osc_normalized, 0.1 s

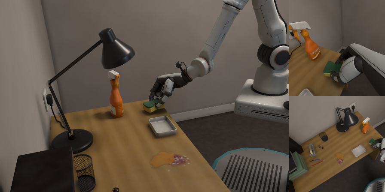R 543 300 43, 32 54 -77, 86 -51 0, 19, tips 22 36 176, 22 90 178, 9 64 89, -14 60 80, -31 59 72. Camera -23 1364 638, 46 -78 -42, -87 -48 -5

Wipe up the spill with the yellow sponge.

[-0.042, 0.090, 0.058, 0.000, 0.005, 0.019, 0.91, -0.001, -0.007, 0.004, -0.003, 0.010, 0.003, 0.001, -0.001, 0.009, -0.003, 0.002, 0.007, 0.002, -0.003, 0.006]
